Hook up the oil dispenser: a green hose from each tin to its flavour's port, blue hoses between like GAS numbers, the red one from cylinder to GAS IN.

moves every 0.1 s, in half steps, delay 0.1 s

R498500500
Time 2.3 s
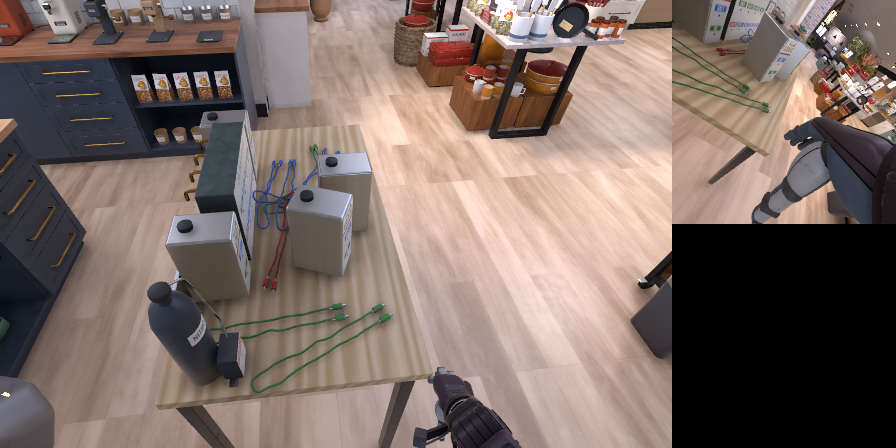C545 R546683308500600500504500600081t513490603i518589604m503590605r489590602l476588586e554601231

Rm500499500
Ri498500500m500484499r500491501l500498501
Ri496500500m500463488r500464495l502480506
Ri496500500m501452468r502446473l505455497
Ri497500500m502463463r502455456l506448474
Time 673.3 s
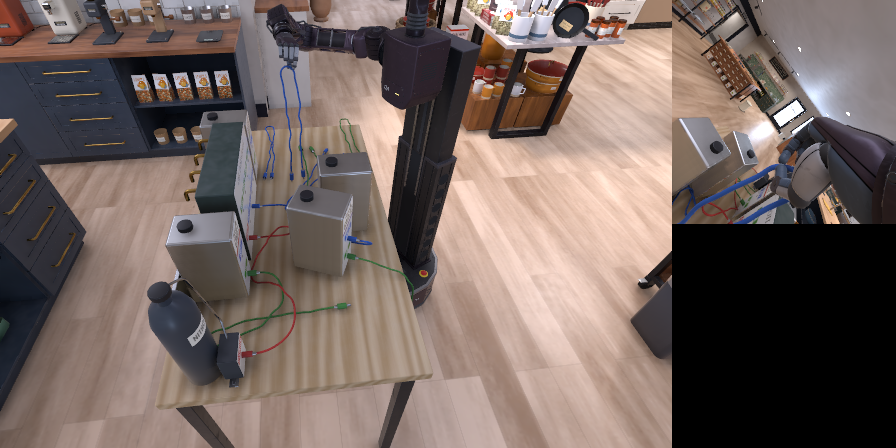C545 R465620537501585447538451422000t514529591i516542592m505537553r492537547l482535543e468628632

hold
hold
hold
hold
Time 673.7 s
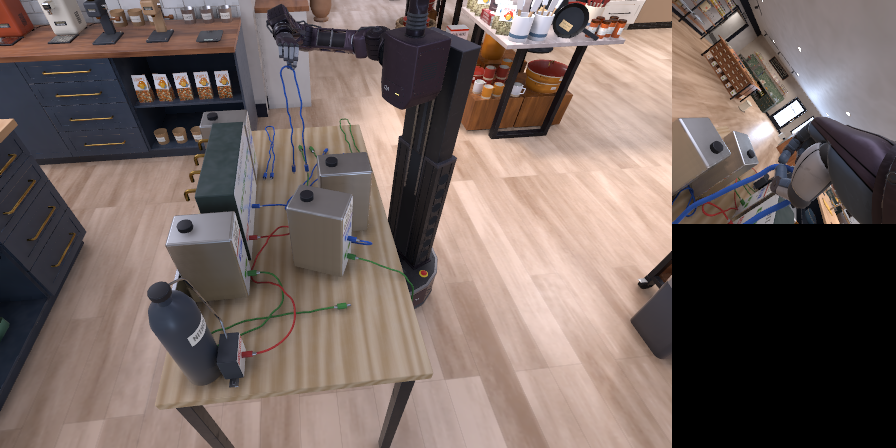C545 R465620537501585447538451422000t514529591i516542592m505537553r492537547l482535543e468628632

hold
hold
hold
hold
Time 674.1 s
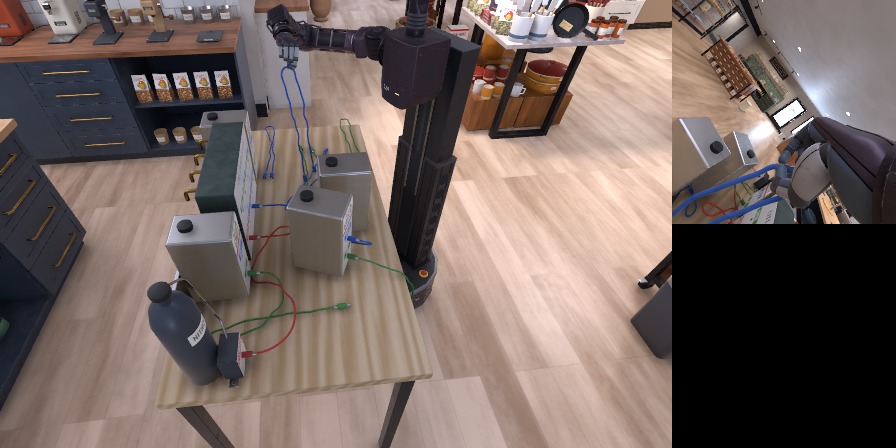C545 R465620537501585447538451422000t514529591i516542592m505537553r492537547l482535543e468628632

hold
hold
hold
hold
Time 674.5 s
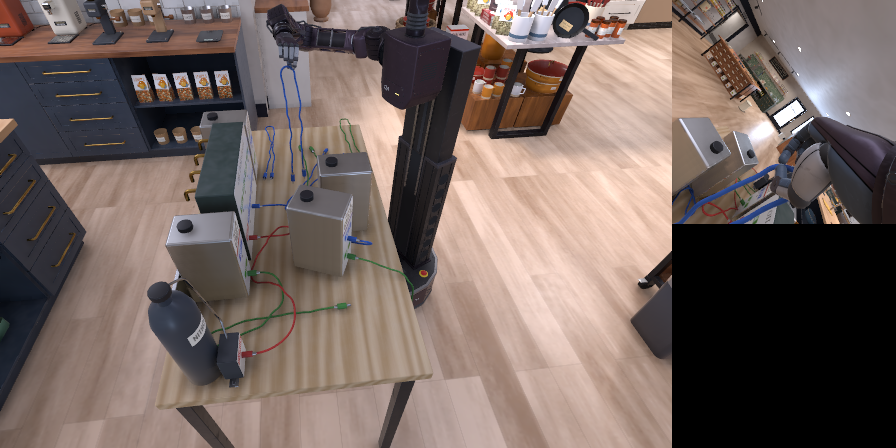C545 R465620537501585447538451422000t514529591i516542592m505537553r492537547l482535543e468628632

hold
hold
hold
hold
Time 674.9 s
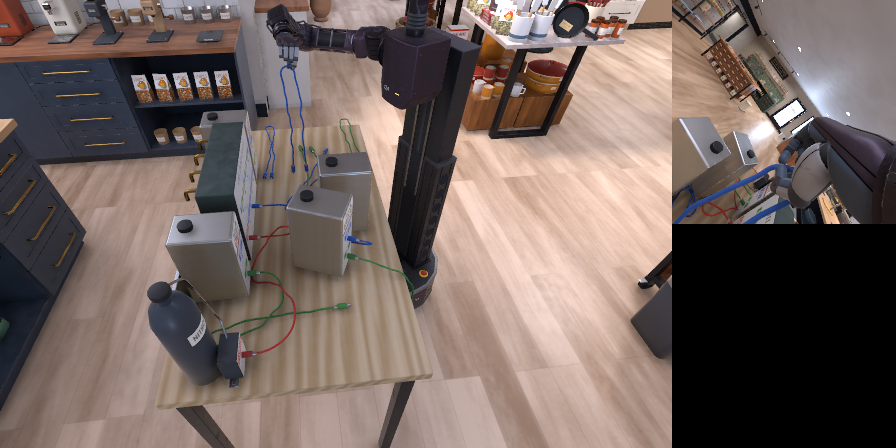C545 R465620537501585447538451422000t514529591i516542592m505537553r492537547l482535543e468628632

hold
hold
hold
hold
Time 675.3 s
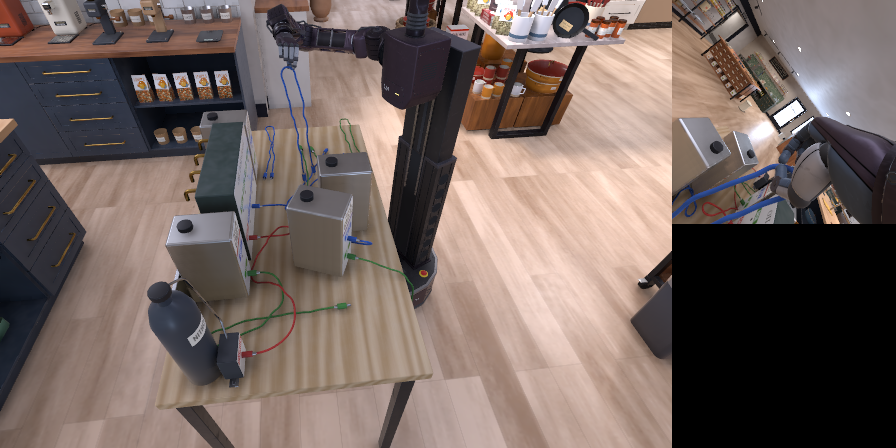C545 R465620537501585447538451422000t514529591i516542592m505537553r492537547l482535543e468628632

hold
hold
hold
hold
